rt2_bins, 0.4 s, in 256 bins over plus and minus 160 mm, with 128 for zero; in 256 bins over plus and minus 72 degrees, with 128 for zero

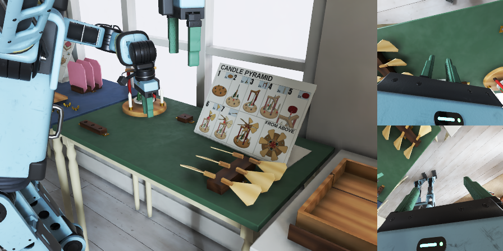R 352 -320 456, 0 0 -100, 0 -100 0, 110. L 374 108 163, 5 1 -100, -11 99 0, 28. Base. Camera 117 -992 613, 32 86 -41, 94 -34 0

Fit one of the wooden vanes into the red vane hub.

0 128 128 128 128 128 128 0 115 65 111 128 127 61 191 128 128 128
